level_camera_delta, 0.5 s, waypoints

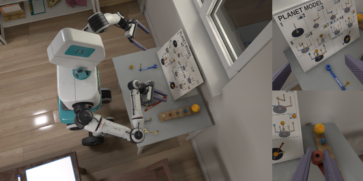R 229 1474 508, 80 59 -10, -12 0 -99, 26. L 103 1380 887, 72 68 -17, -20 -4 -98, 128. Base. Camera 1646, 2 93 35, 100 -3 0

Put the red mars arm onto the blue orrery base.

R407474563500486501474 L500500500 B500500500
